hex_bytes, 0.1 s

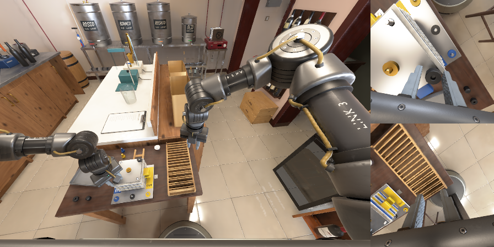R 37 495 334, 0 100 0, 97 0 -26, 30. L -350 647 228, 0 100 0, -67 0 -74, 36. Base. Head 0 46. Camera 1616, 0 72 70, 100 0 0

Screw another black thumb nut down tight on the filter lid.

800800800800800800BAE8007FF8047FE7FD527AB3800800800800800
